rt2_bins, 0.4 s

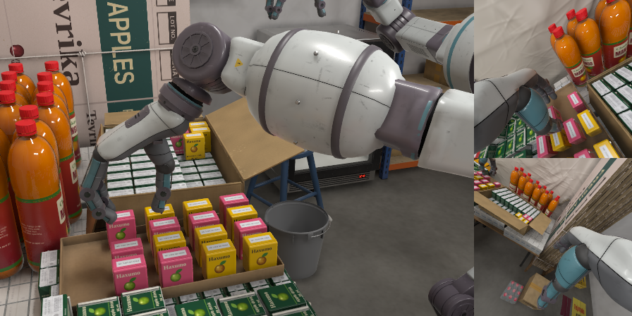R 451 -559 427, 0 0 -100, 100 0 0, 119, tips 21 -14 152, 30 130 154, 6 130 155. L 971 98 248, 2 0 -100, -100 -3 -2, 52, tips 21 -22 153, 34 -94 155, 9 -94 155. Base. Camera 992 775 622, -24 -88 -41, -96 26 0

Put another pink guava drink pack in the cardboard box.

0 128 128 128 128 128 128 0 128 128 128 128 128 128 128 128 128 137 149 119 127 127 130 144 128 128 128 128 128 128 128 128 128 128 128 128
